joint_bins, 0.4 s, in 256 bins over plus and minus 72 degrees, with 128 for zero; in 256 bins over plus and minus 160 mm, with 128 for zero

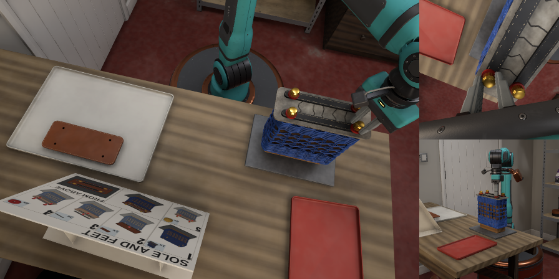R joints -30 -7 98 0 90 -90, 510 260 273, 0 0 -100, -86 -50 0, 21. Base. Camera 823 -96 826, -41 2 -91, -6 100 5

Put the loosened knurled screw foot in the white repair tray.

128 128 128 128 128 42 0 128 128 128
